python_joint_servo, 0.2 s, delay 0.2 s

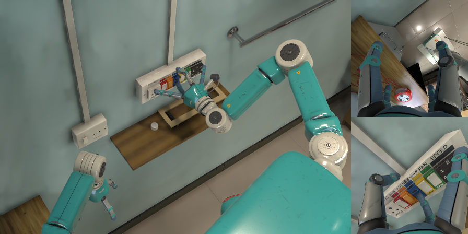R joints 84 60 -105 121 -9 -91 -60, 566 -276 229, 98 -20 -3, -3 0 -100, 51, tips 0 -34 123, 96 0 108, 0 31 120, -95 0 110. L joints 78 47 -73 95 -93 86 -27, 473 175 111, 0 0 -100, 0 -100 0, 126, tips 0 73 123, 73 0 123, 0 -73 123, -73 0 123. Torso joints 508. Base. Camera -76 517 1431, 37 -45 -81, -73 -68 5
right.servo_j([1.471, 1.042, -1.833, 2.115, -0.152, -1.582, -1.039])
right.gripper.move(0.051)
right.move_thumb(0.000, -0.034, 0.123)
right.move_index(0.096, 0.000, 0.108)
right.move_middle(0.000, 0.031, 0.120)
right.move_ring(-0.095, 0.000, 0.110)
left.servo_j([1.354, 0.820, -1.278, 1.663, -1.617, 1.496, -0.464])
left.gripper.move(0.126)
left.move_thumb(0.000, 0.073, 0.123)
left.move_index(0.073, 0.000, 0.123)
left.move_middle(0.000, -0.073, 0.123)
left.move_ring(-0.073, 0.000, 0.123)
torso.move(0.508)
base.move(0.000, 0.000, 0.000)

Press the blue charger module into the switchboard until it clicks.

right.servo_j([1.496, 1.061, -1.826, 2.179, -0.089, -1.605, -1.022])
right.gripper.move(0.042)
right.move_thumb(0.000, -0.026, 0.123)
right.move_index(0.095, 0.000, 0.109)
right.move_middle(0.000, 0.027, 0.123)
right.move_ring(-0.096, 0.000, 0.109)
left.servo_j([1.356, 0.824, -1.277, 1.670, -1.615, 1.497, -0.459])
torso.move(0.507)
